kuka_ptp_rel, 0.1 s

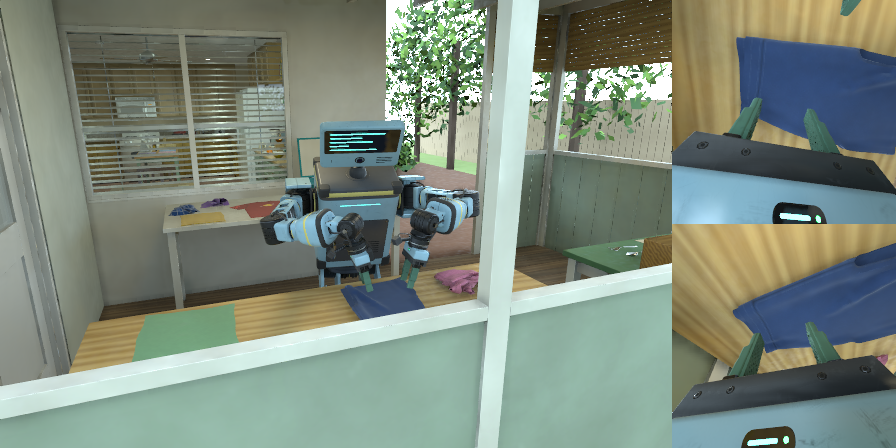R joints 111 22 -77 79 91 -88 145, 575 -63 970, -1 26 -97, -100 -1 0, 60. L joints 122 24 -94 79 104 -77 -36, 580 73 971, 0 -26 -97, -100 -1 0, 60. Torso joints 412. Base. Camera 1904 -354 1547, -95 14 -26, 15 99 -2

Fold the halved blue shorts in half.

R: PTP_REL {A1 0.07, A2 0.01, A3 -0.01, A4 0.32, A5 -0.04, A6 -0.03, A7 0.31}
L: PTP_REL {A1 0.07, A2 0.30, A3 0.02, A4 0.49, A5 -0.03, A6 0.07, A7 0.18}
SET_base({forward 9.1, left -13.7, turn_left 1.83})
